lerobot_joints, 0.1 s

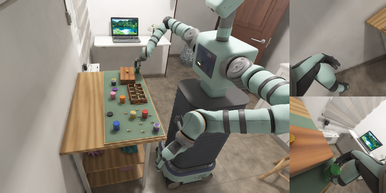R joints 55 96 -86 117 63 -80 152, 377 -497 57, 2 1 -100, 35 -94 -1, 29, tips 12 18 104, 21 60 105, 5 60 105. L joints 47 102 -60 121 65 -61 98, 441 439 146, 0 -1 -100, -90 -43 0, 50, tips 12 -8 104, 20 -70 105, 5 -70 105. Torso joints 250. Base. Camera 617 729 695, -20 -77 -60, -98 21 6
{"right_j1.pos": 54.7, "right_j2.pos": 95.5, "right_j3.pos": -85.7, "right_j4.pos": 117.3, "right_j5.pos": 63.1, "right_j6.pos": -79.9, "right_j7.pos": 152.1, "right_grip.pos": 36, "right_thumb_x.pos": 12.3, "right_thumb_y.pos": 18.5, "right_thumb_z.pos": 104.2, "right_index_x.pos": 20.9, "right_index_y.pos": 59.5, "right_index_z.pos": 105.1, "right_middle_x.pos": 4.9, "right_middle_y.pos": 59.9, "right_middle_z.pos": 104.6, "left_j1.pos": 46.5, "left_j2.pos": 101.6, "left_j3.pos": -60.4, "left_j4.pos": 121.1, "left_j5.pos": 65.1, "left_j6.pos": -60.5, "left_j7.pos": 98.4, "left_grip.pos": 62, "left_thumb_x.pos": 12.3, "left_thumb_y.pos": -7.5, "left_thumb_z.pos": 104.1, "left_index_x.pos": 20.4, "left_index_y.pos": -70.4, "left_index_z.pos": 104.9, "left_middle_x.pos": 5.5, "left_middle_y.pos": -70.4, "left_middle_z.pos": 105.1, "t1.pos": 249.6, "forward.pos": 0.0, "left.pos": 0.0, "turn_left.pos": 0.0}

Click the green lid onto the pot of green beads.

{"right_j1.pos": 54.5, "right_j2.pos": 95.0, "right_j3.pos": -85.9, "right_j4.pos": 116.9, "right_j5.pos": 63.0, "right_j6.pos": -79.6, "right_j7.pos": 152.1, "right_grip.pos": 17, "right_thumb_x.pos": 13.3, "right_thumb_y.pos": 34.4, "right_thumb_z.pos": 100.2, "right_index_x.pos": 18.9, "right_index_y.pos": 51.5, "right_index_z.pos": 103.1, "right_middle_x.pos": 4.9, "right_middle_y.pos": 51.9, "right_middle_z.pos": 102.6, "left_j1.pos": 46.7, "left_j2.pos": 101.4, "left_j3.pos": -60.3, "left_j4.pos": 121.0, "left_j5.pos": 65.4, "left_j6.pos": -60.9, "left_j7.pos": 98.4, "left_grip.pos": 63, "left_thumb_x.pos": 12.4, "left_thumb_y.pos": -7.6, "left_thumb_z.pos": 104.1, "left_index_x.pos": 20.3, "left_index_y.pos": -70.6, "left_index_z.pos": 105.0, "left_middle_x.pos": 5.4, "left_middle_y.pos": -70.9, "left_middle_z.pos": 105.2, "t1.pos": 249.1, "forward.pos": 0.0, "left.pos": -0.1, "turn_left.pos": 0.0}
